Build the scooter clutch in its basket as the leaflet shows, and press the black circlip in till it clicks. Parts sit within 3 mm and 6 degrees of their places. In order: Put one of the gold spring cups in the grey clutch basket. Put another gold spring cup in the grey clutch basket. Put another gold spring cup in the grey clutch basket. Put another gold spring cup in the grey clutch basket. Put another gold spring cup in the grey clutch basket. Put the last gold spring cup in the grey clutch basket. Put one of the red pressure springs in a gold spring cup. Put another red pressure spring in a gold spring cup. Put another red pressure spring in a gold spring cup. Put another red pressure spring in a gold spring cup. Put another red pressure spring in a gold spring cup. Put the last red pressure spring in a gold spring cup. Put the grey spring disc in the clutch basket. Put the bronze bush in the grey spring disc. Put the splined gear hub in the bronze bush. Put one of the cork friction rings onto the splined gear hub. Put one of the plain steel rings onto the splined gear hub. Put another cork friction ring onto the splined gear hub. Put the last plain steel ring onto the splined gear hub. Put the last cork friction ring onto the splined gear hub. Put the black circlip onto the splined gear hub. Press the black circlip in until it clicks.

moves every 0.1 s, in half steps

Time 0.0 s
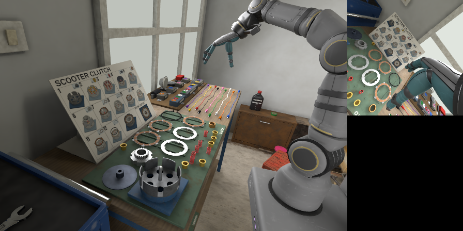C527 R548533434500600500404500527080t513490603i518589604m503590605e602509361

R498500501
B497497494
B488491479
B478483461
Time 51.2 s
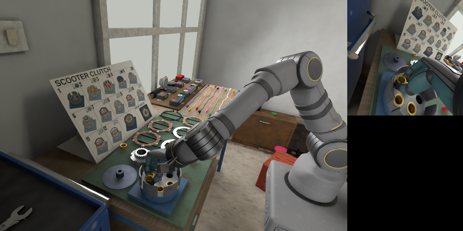C527 R494597346476597490445495584007t514526604i513552605m506538552e583523370

R503510503
R502508501
hold
hold
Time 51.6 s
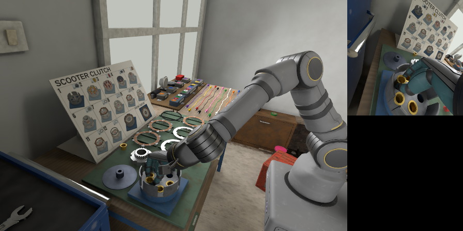C527 R494598347475596489445495584007t514526604i513552605m506538552e583523370

hold
hold
Rt500505499i501495499
Rt500501500i500499500
Rt500499500i500501500
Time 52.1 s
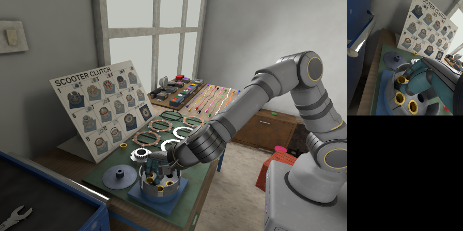C527 R494598346476596489445495584008t514525605i513553605m506538552e583523370

Rt500498500i500501500
Rt500498500i500502500
Rt500497500i500503500
Rt500495500i500505500m500499504
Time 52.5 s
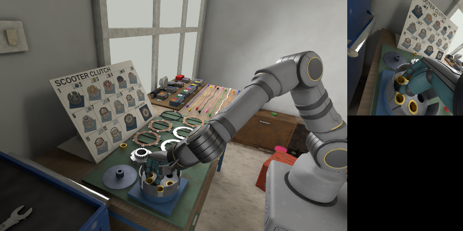C527 R494598346476596489445495584012t513522605i513556605m506538553e583523370

Rm500498506
Rm500499507
Rm499500506
R501486502t499500500i500501500
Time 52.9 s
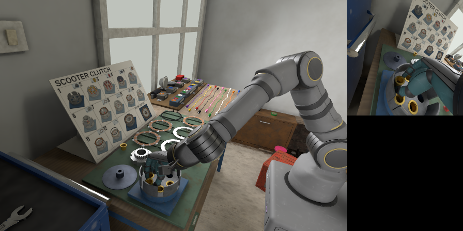C527 R494598346476596489445495584017t513519604i513560605m505537560e583523370

R499462502
R494444510502496499500t500497500i500503500m500500502
R488440524505486496500t500497500
R478452541509476495500e515494525
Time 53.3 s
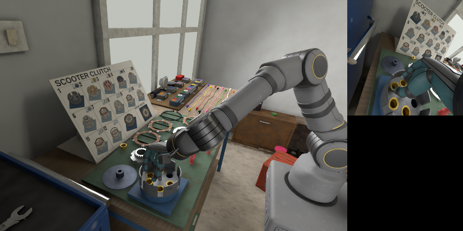C527 R493591348477597490442495581020t513517605i513562605m505537562e585521370

R467466555511466493500t500499500
R461482563514458492500
R458494567516454491500
R459504569516452491500
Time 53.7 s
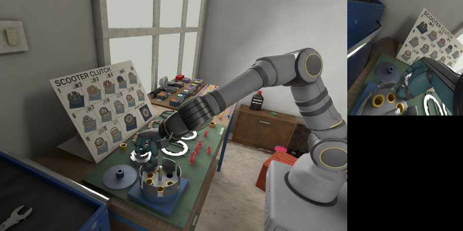C527 R488588356482598492428492569021t513516604i513563605m505537563e586522375

R459510571516452491500
R459512569516452491500
R459514569517452493500
R459514569517452493500
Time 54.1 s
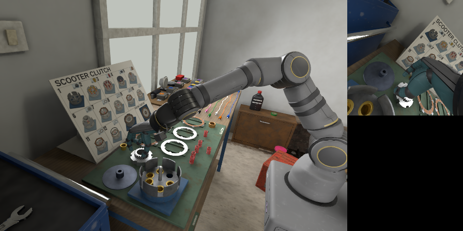C527 R481590368489599498411491544021t513516604i513563605m505537563e584526382

R459514569517452493500
R459514569516452491500
R461514569516452491500
R461514569516452491500
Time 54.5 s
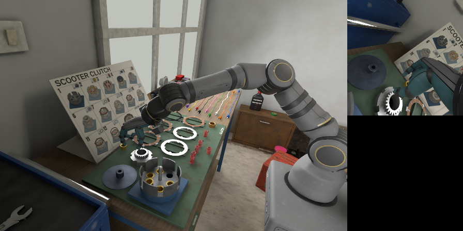C527 R475592379494600505402493519021t513516604i513563605m505537563e580533389

R461514569516452491500
R461516569516452491500
R460520567517452493500
R464526564515456494500
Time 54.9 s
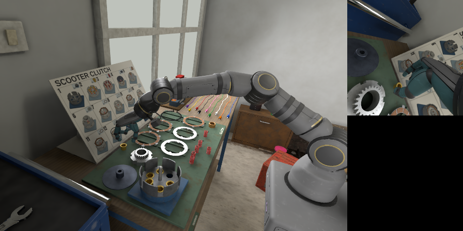C527 R469595388496599511400496496021t513516604i513563605m505537563e575543395

R469536554513460494500
R478534541511470495500
R486526525
R495512512
